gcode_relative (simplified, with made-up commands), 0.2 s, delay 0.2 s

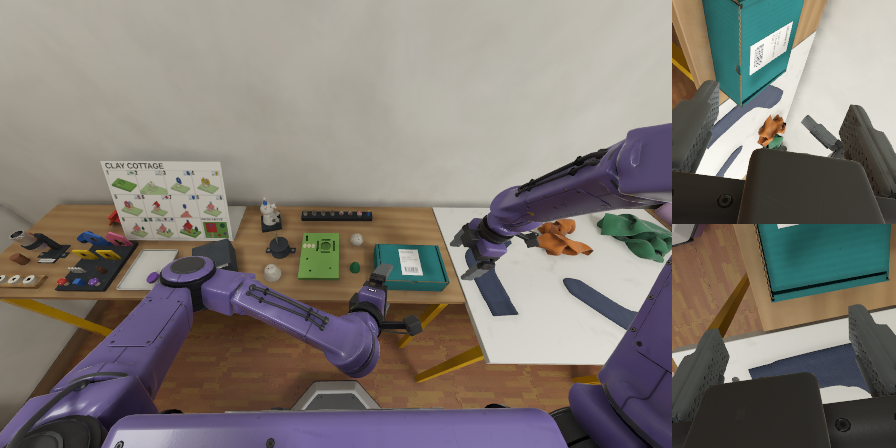R 448 -353 986, 4 10 -99, 100 -5 4, 94. L 364 -124 998, 72 -46 -52, 57 -3 82, 94. Base. Head -1 50. Camera 127 -1 1519, 65 -1 -76, -1 -100 0

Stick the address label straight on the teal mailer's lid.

M2
